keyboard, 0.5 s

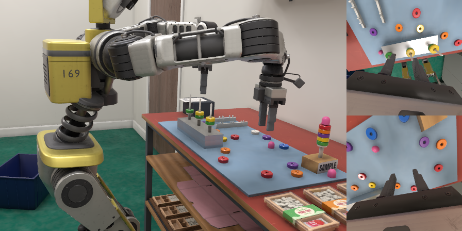R 295 268 979, 0 100 0, 19 0 -98, 44. L 116 203 1193, -1 100 0, -5 0 -100, 44. Base. Camera 386, 1 25 97, 100 -4 0

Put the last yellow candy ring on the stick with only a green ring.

R> d60 f48 s59 e8 L> d51 f23 s40
